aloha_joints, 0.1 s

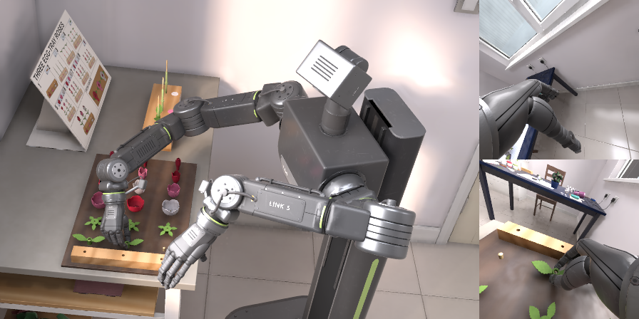R joints 57 36 -69 74 101 -60 -32, 538 -108 25, -30 17 -94, 49 87 0, 3, tips 12 28 105, 13 51 105, 6 36 62, -8 34 55, -18 33 50. L joints -17 131 32 118 93 -65 74, 484 273 353, 0 0 -100, -94 -34 0, 81, tips 13 10 103, 18 -89 104, 3 -90 105, -11 -90 102, -24 -88 86. Torso joints 688. Base. Camera 726 1116 1402, -28 -71 -65, -95 29 10
[-0.302, 2.285, 0.565, 2.065, 1.619, -1.142, 1.285, 1.00, 0.013, 0.010, 0.103, 0.018, -0.089, 0.104, 0.003, -0.090, 0.105, -0.011, -0.090, 0.102, -0.024, -0.088, 0.086, 0.996, 0.626, -1.197, 1.283, 1.765, -1.045, -0.558, 0.03, 0.012, 0.028, 0.105, 0.013, 0.051, 0.105, 0.006, 0.036, 0.062, -0.008, 0.034, 0.055, -0.018, 0.033, 0.050, 0.688, 0.000, 0.000, 0.000]

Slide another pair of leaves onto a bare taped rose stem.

[-0.301, 2.285, 0.566, 2.065, 1.619, -1.142, 1.285, 1.00, 0.013, 0.010, 0.103, 0.018, -0.089, 0.104, 0.003, -0.090, 0.105, -0.011, -0.090, 0.102, -0.024, -0.088, 0.086, 0.997, 0.629, -1.197, 1.288, 1.765, -1.046, -0.554, 0.00, 0.013, 0.035, 0.102, 0.014, 0.043, 0.102, 0.006, 0.036, 0.059, -0.008, 0.034, 0.053, -0.018, 0.033, 0.048, 0.688, 0.000, 0.000, 0.000]
